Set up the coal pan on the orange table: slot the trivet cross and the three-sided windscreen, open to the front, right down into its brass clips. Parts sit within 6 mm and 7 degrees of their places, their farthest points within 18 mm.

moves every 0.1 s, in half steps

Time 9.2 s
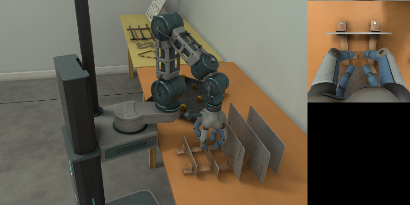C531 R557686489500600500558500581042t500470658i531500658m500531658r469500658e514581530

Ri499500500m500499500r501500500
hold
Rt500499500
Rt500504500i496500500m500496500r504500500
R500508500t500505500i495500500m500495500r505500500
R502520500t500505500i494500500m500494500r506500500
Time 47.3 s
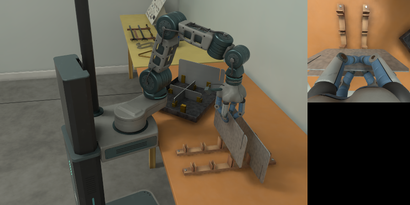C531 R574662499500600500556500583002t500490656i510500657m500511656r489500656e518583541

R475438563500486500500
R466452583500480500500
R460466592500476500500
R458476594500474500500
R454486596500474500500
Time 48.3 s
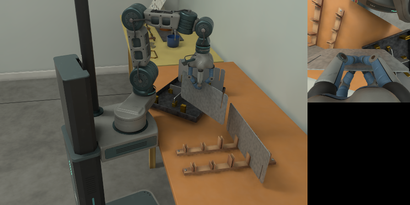C531 R550651547501600500516500599002t500490656i510500657m500511656r489500656e482581563

R438502585500476500500m501463469r537499469
R438504585500476502500m501463469r537499469
R434504583500474502500i461499465m502463469r537499469
R434506581500474500500t501526481i461499465m502463469r537499469
R432506577502476500500t501526481i461499465m502463469r537499469e441502485
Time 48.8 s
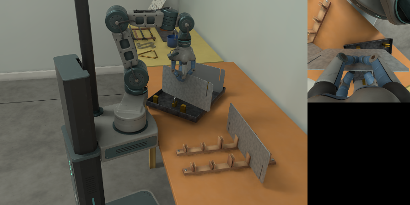C531 R533653569501600499493501600002t500490656i510500657m500511656r489500656e463583561

R435508571502478500500t501526481i461499465m502463469r537499469e453500484
R445512558500482500500t501526481i461499465m502463469r537499469
R460514544500486500500t501526481i461499465m502463469r537499469
R477516525502492500500t501526481i461499465m502463469r537499469
R490518508502496500500t501526481i461499465m502463469r537499469
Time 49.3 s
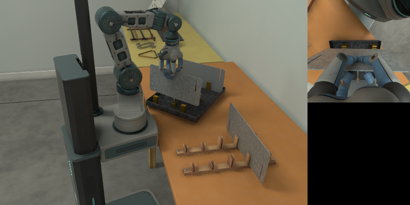C531 R521657581501600500480500598002t500490656i510500657m500511656r489500656e454583557

R498512500t501526481i461499465m502463469r537499469
Rt501526481i461499465m502463469r537499469
Rt501526481i461499465m502463469r537499469
Rt501526481i461499465m502463469r537499469
R502498500t501526481i461499465m502463469r537499469
R502508500498500498500t501526481i461499465m503463469r537499469
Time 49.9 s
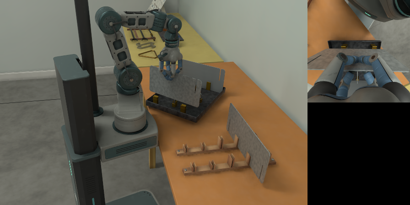C531 R522659581500600500480500598002t500490656i510500657m500511656r489500656e454583557

R500518500494500496500t501526481i461499465m503463469r537499469
R498522500t501526481i461499465m503463469r537499469
R498520500t501526481i461499465m503463469r537499469
R500516500t501526481i461499465m503463469r537499469
R500516500t501526481i461499465m503463469r537499469
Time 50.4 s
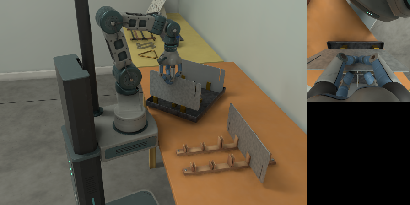C531 R521664581502600498480503598002t500490656i510500657m500511656r489500656e455583556

R500520500t501526481i461499465m503463469r536499470
R500526498t501526481i461499465m503463469r536499470
R500532500t501526481i461499465m503463469r536499470
R500532500t501526481i461499465m503463469r536499470
R500530500t501526481i461499465m503463469r536498470
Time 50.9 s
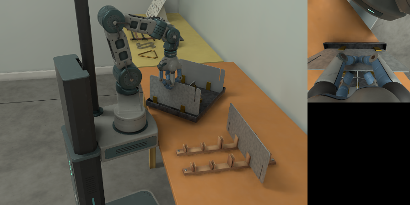C531 R521672581502600498479503598002t500490655i510500657m500511656r489500655e457582557

R500528500t501526481i461499465m503463469r536498470
R500524498t501526481i461499465m503463469r536498470
R502520498t501526481i461498465m503463469r536498470e508494510
R500518498t501526481i461498465m503463469r536498470e507494512
R500520500t501526482i461498466m503463470r536498471
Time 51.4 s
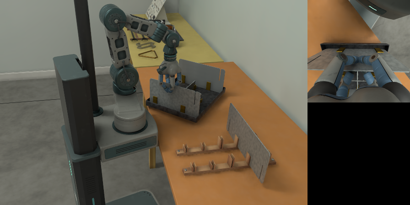C531 R522676581503600498480502598002t500490655i510500656m500511655r489500655e459581559

R500522500t500526481m500463468r537500468
hold
hold
R500512498t500514492i478500486m500479487r521500487
R500502498t500500501i500500501m500500501r500500501
R502500500t500498500i502500500m500502500r498500500
